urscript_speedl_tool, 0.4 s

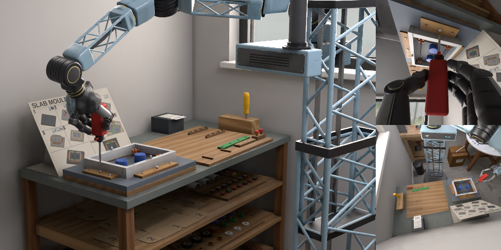R -310 456 1980, 26 74 62, -92 -1 39, 36, tips 0 -31 175, 30 27 177, 0 28 177, -30 26 178. Base. Camera 1543, 0 23 97, 100 1 0

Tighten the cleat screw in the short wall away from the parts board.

speedl(in_tool([0.006, -0.002, 0.003, 0.00, 0.00, 0.00]), a=5)
rq_move(221)
set_thumb([0.000, 0.000, 0.000])
set_index([0.000, 0.000, 0.000])
set_middle([0.000, 0.000, 0.000])
set_ring([0.000, 0.000, 0.000])
set_base([0.000, 0.000, 0.000])
